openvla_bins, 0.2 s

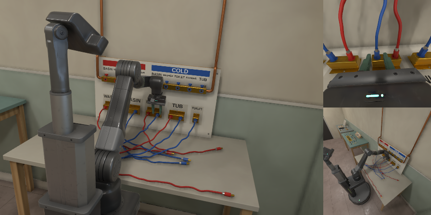R -31 30 1602, -2 81 58, -98 -12 15, 36. Base. Camera 1531, 6 -94 -34

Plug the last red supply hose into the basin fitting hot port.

120 121 101 130 110 121 83 128 128 128
